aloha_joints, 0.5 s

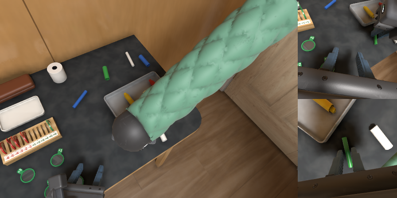R joints -43 129 20 117 90 -64 134, 672 -469 840, 4 -29 -96, -99 -13 0, 20. L joints 77 11 -82 90 -98 45 -7, 762 -335 880, 9 -76 -64, -99 -12 1, 43. Torso joints 555. Camera 632 -263 1419, 4 -51 -86, -98 -20 8
[1.338, 0.187, -1.435, 1.575, -1.706, 0.784, -0.122, 0.39, -0.742, 2.252, 0.351, 2.039, 1.567, -1.115, 2.340, 0.18, 0.555]

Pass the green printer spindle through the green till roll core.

[1.343, 0.147, -1.453, 1.593, -1.771, 0.780, -0.036, 0.39, -0.683, 2.228, 0.348, 1.985, 1.604, -1.150, 2.190, 0.38, 0.555]
